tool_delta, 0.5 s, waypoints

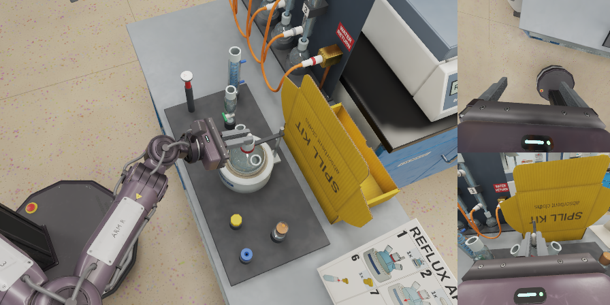R 50 736 415, 89 27 36, 37 0 -93, 10. L -440 665 853, 0 100 0, 50 0 -87, 110. Camera 938, 1 89 45, 100 -1 0

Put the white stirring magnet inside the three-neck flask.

R495500501500500500524 L500500500500500500500
